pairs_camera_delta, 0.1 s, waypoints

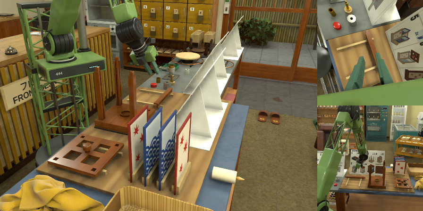R -18 -148 1265, 41 65 64, 86 -3 -51, 29. Base. Camera 566, 1 -90 -43

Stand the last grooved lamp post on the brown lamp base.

position x=+38 y=+27 z=+20 rotation rx=+20.2 ry=-6.7 rz=-0.4 | base forward=+0 left=+0 turn_left=+0.0
